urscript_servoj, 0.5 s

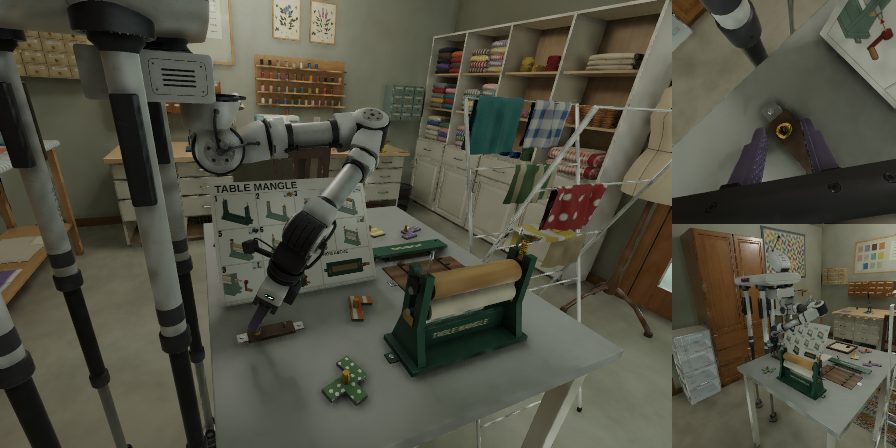R joints -1 99 117 141 79 60 81, 283 -211 51, -37 21 -91, 50 87 0, 38. Torso joints 685. Base. Camera 211 -761 500, 36 85 -39, 93 -37 6
servoj([-0.0149, 1.7278, 2.0333, 2.4629, 1.3743, 1.0401, 1.4099])
rq_move(167)
set_torso([0.685])
set_base([0.000, 0.000, 0.0000])

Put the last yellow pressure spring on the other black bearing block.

servoj([-0.0143, 1.7272, 2.0348, 2.4637, 1.3782, 1.0385, 1.4071])
rq_move(255)
